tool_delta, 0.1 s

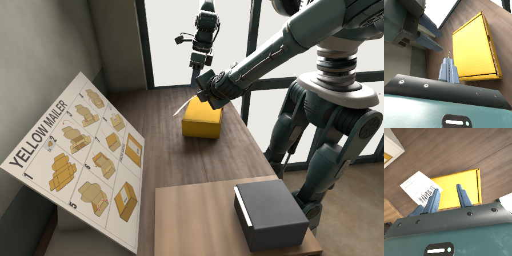R 0 312 808, -21 98 2, 17 1 99, 40. L 22 316 722, -33 46 82, 50 82 -26, 0. Base. Camera 1296, -1 53 85, 100 3 0

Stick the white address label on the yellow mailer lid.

R500500500 L526508508507526518503 B500500500
